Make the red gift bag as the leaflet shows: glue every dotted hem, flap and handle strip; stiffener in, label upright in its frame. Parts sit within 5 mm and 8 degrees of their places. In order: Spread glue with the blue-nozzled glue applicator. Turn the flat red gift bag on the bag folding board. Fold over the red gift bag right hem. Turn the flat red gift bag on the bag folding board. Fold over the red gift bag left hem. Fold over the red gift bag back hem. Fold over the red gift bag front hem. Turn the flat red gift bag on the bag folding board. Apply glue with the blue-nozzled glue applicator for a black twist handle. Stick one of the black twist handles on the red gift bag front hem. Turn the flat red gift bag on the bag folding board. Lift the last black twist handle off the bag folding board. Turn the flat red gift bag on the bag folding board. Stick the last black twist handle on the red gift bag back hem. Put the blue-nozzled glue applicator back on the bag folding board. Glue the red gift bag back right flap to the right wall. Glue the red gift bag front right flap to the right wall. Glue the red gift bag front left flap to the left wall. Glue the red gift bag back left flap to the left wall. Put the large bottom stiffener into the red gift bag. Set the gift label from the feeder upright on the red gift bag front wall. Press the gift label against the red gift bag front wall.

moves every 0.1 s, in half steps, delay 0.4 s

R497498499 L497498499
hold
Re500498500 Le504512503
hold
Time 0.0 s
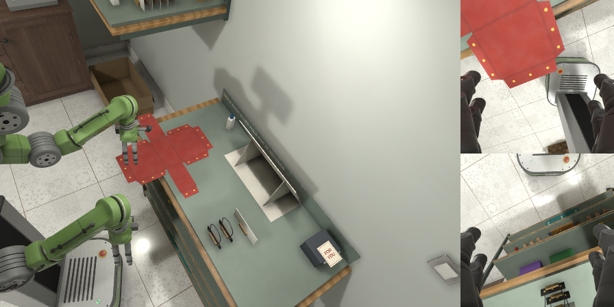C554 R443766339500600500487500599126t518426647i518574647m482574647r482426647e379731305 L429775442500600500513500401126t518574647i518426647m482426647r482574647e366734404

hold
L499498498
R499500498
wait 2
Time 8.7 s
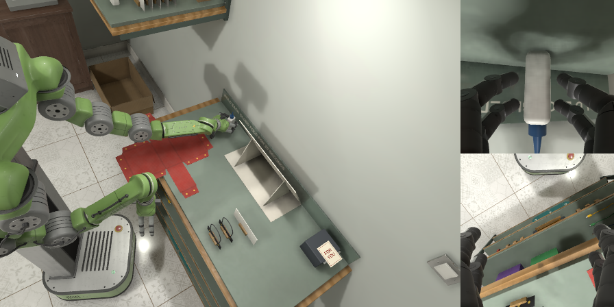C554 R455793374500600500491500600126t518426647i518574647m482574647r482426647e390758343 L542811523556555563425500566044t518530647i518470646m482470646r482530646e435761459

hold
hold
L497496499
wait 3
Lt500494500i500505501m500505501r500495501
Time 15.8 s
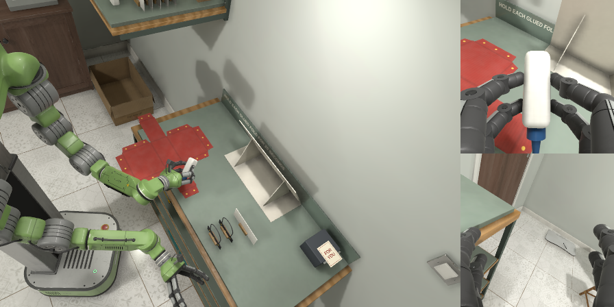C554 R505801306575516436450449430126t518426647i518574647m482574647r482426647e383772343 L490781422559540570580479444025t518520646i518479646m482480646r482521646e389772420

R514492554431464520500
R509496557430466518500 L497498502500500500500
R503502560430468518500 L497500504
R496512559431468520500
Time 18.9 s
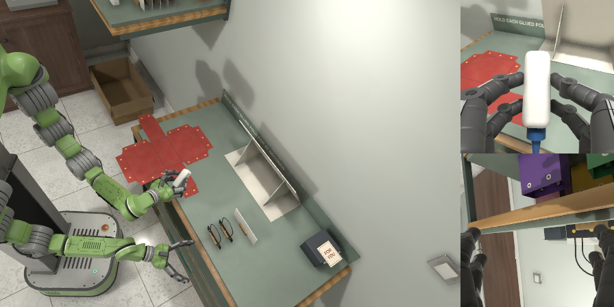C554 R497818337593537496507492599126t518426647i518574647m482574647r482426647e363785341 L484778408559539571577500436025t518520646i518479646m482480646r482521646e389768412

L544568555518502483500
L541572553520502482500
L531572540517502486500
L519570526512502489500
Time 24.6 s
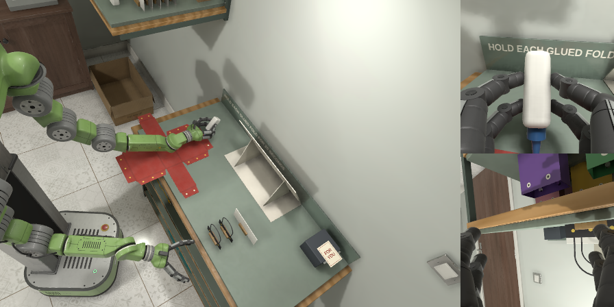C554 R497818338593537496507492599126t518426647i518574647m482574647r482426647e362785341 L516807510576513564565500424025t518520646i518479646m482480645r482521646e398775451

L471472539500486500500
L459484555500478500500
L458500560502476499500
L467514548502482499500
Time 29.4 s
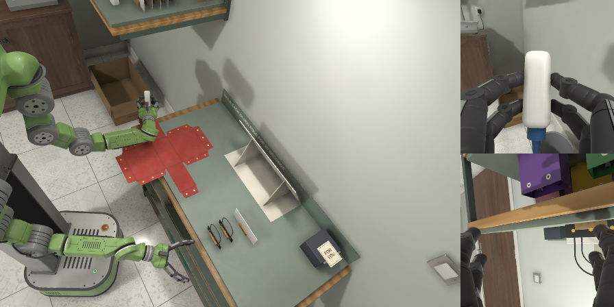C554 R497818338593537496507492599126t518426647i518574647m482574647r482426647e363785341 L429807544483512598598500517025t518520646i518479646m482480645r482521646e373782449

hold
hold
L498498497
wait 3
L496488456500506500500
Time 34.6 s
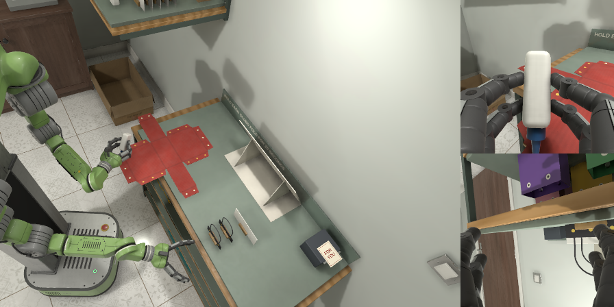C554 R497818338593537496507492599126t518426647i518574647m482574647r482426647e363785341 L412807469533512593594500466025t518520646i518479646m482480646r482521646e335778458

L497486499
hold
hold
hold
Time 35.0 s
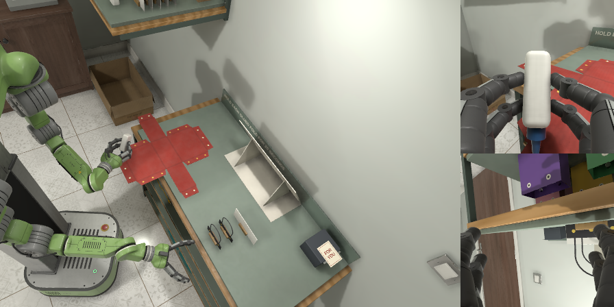C554 R497818338593537496507492599126t518426647i518574647m482574647r482426647e363785341 L412808469533512594594500466025t518520646i518479646m482480646r482521646e335778458

hold
L498478501
L503460498499502498500
L532468487495502491500
L563488474489504483500
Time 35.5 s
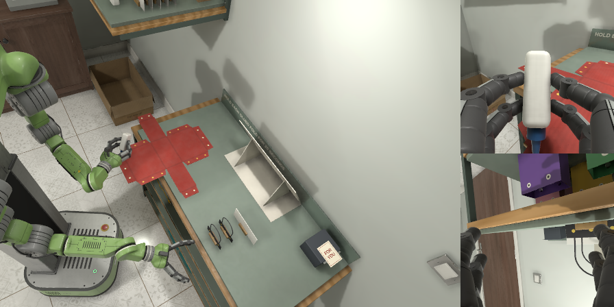C554 R497818338593537496507492599126t518426647i518574647m482574647r482426647e363785341 L412807469533512593594500466025t518520646i518479646m482480646r482521646e335778458

L588498465484506475500
L599498461478508469500
L605498458473510464500
L607496459468510458500
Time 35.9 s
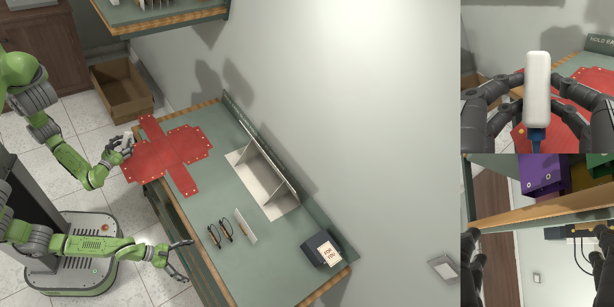C554 R497818338593537496507492599126t518426647i518574647m482574647r482426647e363785341 L417801468535513593594495466025t518520646i518479646m482480646r482521646e335777457

L607496459461510455500
Re500498500 L606494457456510454500e554512465
L606494457453508453500
L609494458448508451500
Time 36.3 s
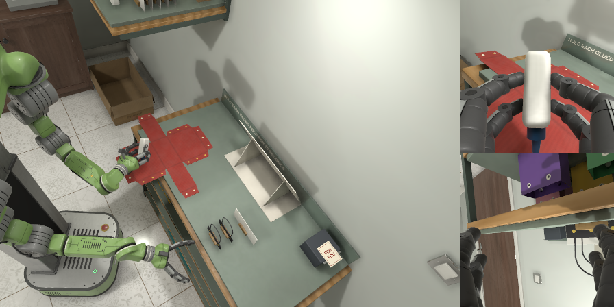C554 R497818338593537496508492599126t518426647i518574647m482574647r482426647e363785341 L439801459543519588588468464025t518520646i518479646m482480646r482521646e346781447

L607494459442506450500
L606494460439504452500
L604494461434502454500m500518493r500482494
L599494461433500457500
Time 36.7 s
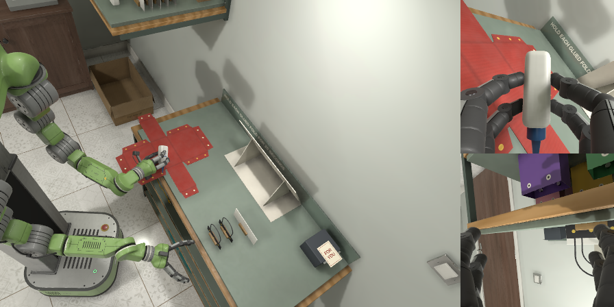C554 R497818338593537496508492599126t518426647i518574647m482574647r482426647e363785341 L462801450556529578568431477025t518520646i518479646m482480646r482521646e358783439

L598496462429498459500
L594496464427498463500
L592496465425496468500
L591496466424494471500
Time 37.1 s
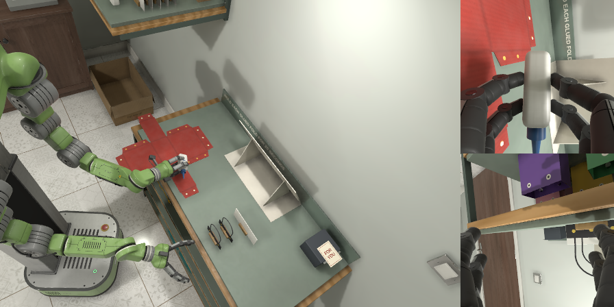C554 R497818338593537496508492599126t518426647i518574647m482574647r482426647e363784341 L486800441569539561540409514025t518520646i518479646m482480646r482521646e370782434

L589500467425492475500
L585502469422492479500
L582504471421492485500
L578508472422490488500
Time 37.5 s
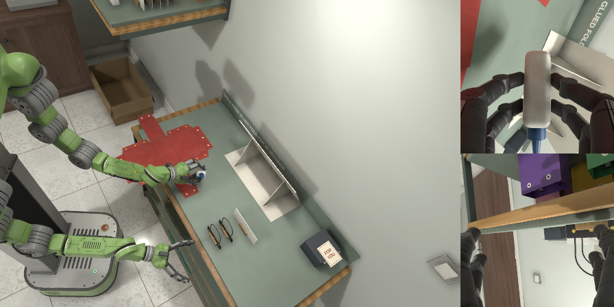C554 R497818338593537496508492599126t518426647i518574647m482574647r482426647e363784341 L506800433578548541516422560025t518520646i518479646m482480646r482521646e383779431

L569512476429490491500
L553520480440492495500
L528528489462496498500
L509534495
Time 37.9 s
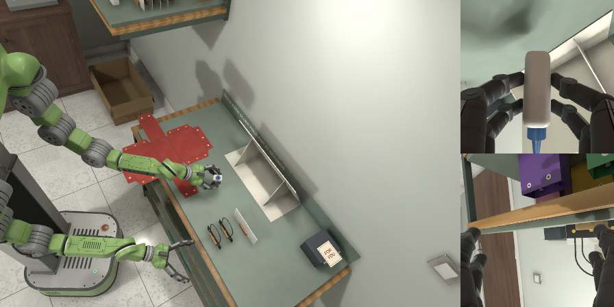C554 R497818338593537496508492599126t518426647i518574647m482574647r482426647e363784341 L525801426583553518503465594025t518520646i518479646m482480646r482521646e396774431

L496532497
L496524497
L497518499
L498512501
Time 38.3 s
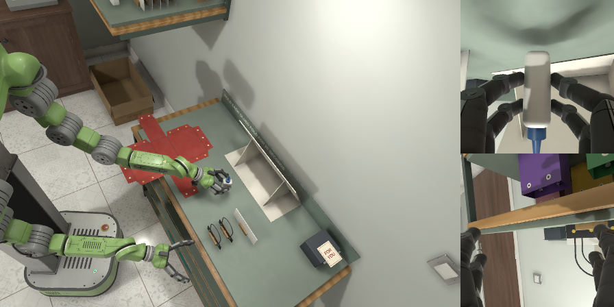C554 R497818338593537496508492599126t518426647i518574647m482574647r482426647e362784341 L535807422584555503497499600025t518520646i518479646m482480646r482521646e406769432

hold
hold
R504486503503500498500t500503500i500497500m500497500r500503500 Lt500491497i500514495m500514495r500486495
R509474504508500498500t500508500i500492500m500492500r500508500 Lt500497499i500505499m500505499r500495499
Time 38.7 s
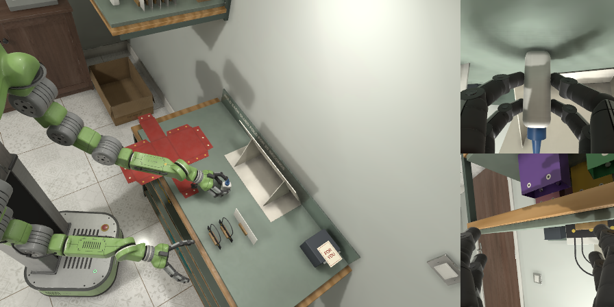C554 R497818338593537496508492599126t518426647i518574647m482574647r482426647e362784341 L535812422584555503497500600025t518520646i518479646m482480646r482521646e406769432

R511472503508502498500t500512500i500488500m500488500r500512500 Lt500501500i500499500m500499500r500501500
R509476504505502497500t500510500i500489500m500489500r500511500 L497500502t500501500i500499500m500499500r500501500
R504486503t500508500i500489500m500489500r500511500 L494498501t500502500i500498500m500498500r500501500
Rt500506500i500489500m500489500r500511500 L487494501t500502500i500498500m500498500r500502500
Rt500505500i500489500m500489500r500511500 L478486498t500505500i500495500m500494500r500505500
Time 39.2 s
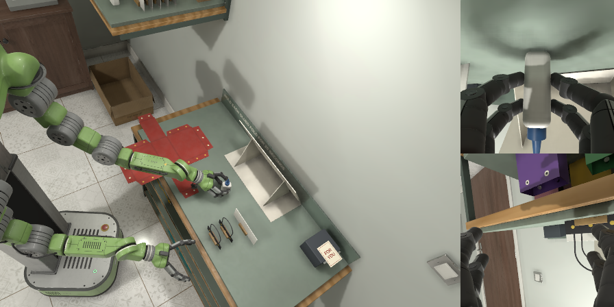C554 R498816338593537497507489599124t518430647i518570647m482570647r482430647e363784341 L535812422584554503497500600025t518521646i518479646m482480646r482521646e407769432

Rt500506500i500489500m500489500r500511500 L472478499t500511500i500489500m500489500r500511500
Rt500507500i500489500m500489500r500511500 L465472499t500515500i500485500m500484500r500515500
R498498501t500508500i500489500m500489500r500511500 L458466498t500513500i500487500m500487500r500513500
Rt500509500i500489500m500489500r500511500 L452458499
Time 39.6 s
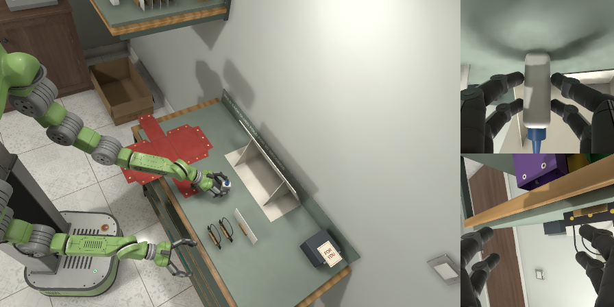C554 R500813338593536497508487599096t518442647i518555647m482555647r482445647e364784341 L534812422584555503497500600030t518523646i518477646m482477646r482523646e405770432

Rt500509500i500495500m500495500r500505500 L451454498m500496500
Rt500509500i500495500m500495500r500505500 L469468497
Rt500510500i500496500m500496500r500504500 L488488500
Rt500502499i500494499m500494499r500506499
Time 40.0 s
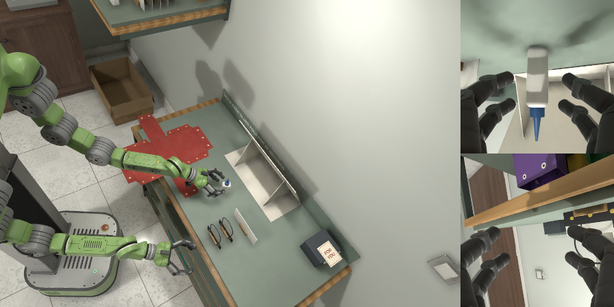C554 R500812338593536497508487599075t518451647i518542647m482542647r482458647e364784341 L527806422584555503497500600059t518538646i518463646m482463646r482537647e398773433

Rt500510498i500482496m500482496r500518496
Rt500504500i500499500m500499500r500501500
Rt500508499i500494499m500494499r500506499
Rt500499501i500508502m500508502r500492502
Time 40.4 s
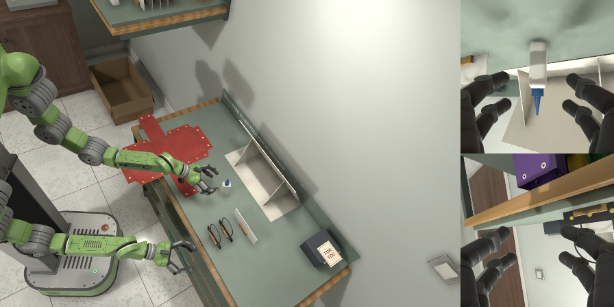C554 R500812338593535497508487599056t518463647i518534647m482534647r482466647e364784341 L520800421584555503497500600065t518541646i518459646m482459646r482541647e392775434

R497498499i500506501m500506501r500494501 L498496501
hold
hold
hold
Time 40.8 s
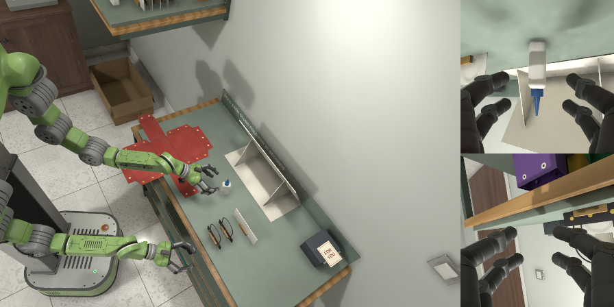C554 R500812338593536497508487599040t518470646i518526646m482526646r482474646e364784341 L520800421584555503497500600065t518541646i518459646m482459646r482541647e392775434

hold
B499503500
B497513500
B494526501
R495494507500500500500 B492539501
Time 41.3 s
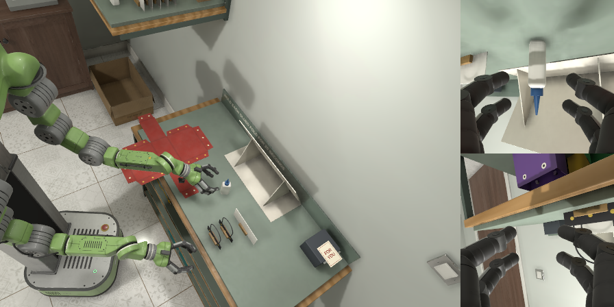C554 R500812338593536497508487599047t518468647i518532647m482532647r482468647e364784341 L520800421584555503497500600065t518541646i518459646m482459646r482541647e392775434

B490549502
B489556502
R500498504 B488559502
B488557501
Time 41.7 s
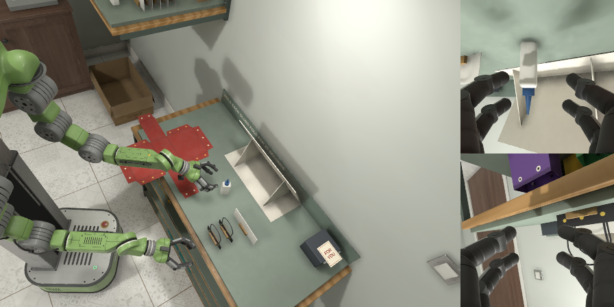C554 R498813344593536497508486599047t518468647i518532647m482532647r482468647e363784347 L519800427584555503497499600065t518541646i518459646m482459646r482541647e391775439

B489552501
B491544502
B493533502
B495520501
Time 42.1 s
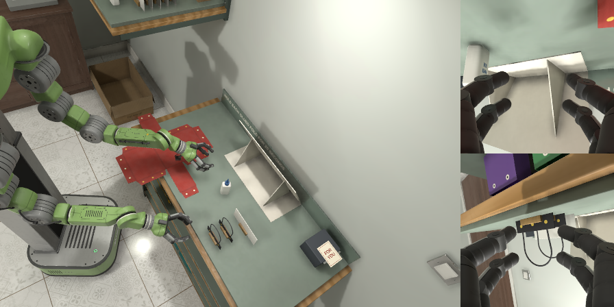C554 R493812371593536498507487599047t518468647i518532647m482532647r482468647e358784370 L513800455584555503496500600065t518541646i518459646m482459646r482541647e386775462

hold
hold
hold
hold
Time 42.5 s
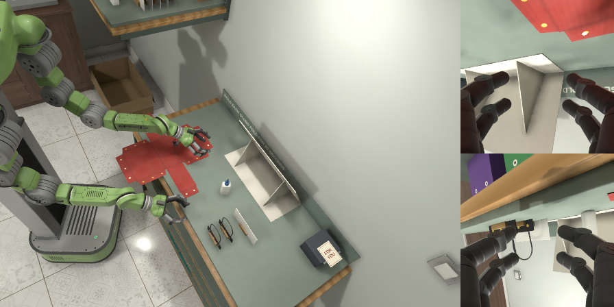C554 R489812390593536498507487599047t518468647i518532647m482532647r482468647e354784389 L509800473584555503496500600065t518541646i518459646m482459646r482541647e381775482

hold
hold
hold
hold
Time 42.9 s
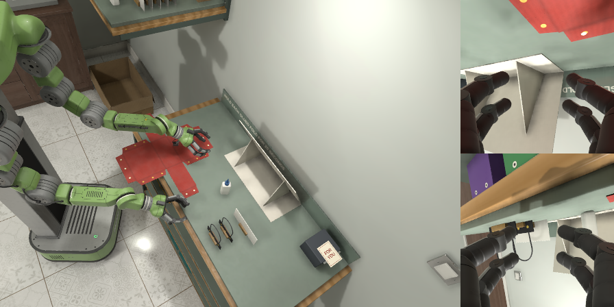C554 R489813388593536498507486599047t518468647i518532647m482532647r482468647e354784391 L509800472584555504496499600065t518541646i518459646m482459646r482541647e381775483

hold
R477496520503496510500 L471498498496498509500
R452490545505494525500 L440496499492494518500
R435484561509490545500 L413492500485488531500
